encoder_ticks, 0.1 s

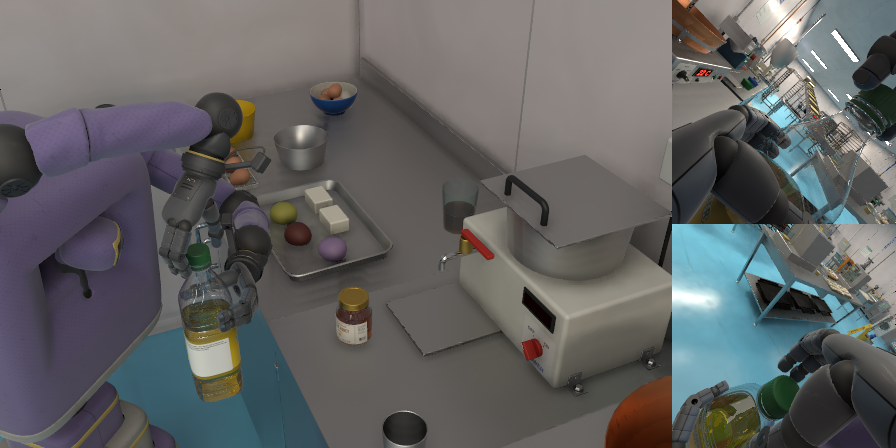R joints 141 -11 -123 64 -47 115 -28, 460 -39 350, 0 0 -100, -16 -99 0, 64, tips 17 0 106, 26 80 107, 7 80 107. L joints 47 27 -49 109 82 -26 62, 466 -42 248, -32 -95 0, -95 32 0, 78, tips 17 13 103, 26 -80 108, 7 -80 108. Torso joints 347. Camera 1016 -771 978, -35 76 -55, 92 39 -4
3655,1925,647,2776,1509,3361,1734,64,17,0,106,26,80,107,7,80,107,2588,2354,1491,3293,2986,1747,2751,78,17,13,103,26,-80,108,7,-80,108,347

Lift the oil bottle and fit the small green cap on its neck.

3657,1932,654,2797,1495,3349,1719,62,17,1,105,26,80,107,7,80,107,2589,2354,1490,3294,2984,1746,2756,63,21,-2,106,25,-61,106,6,-72,108,348
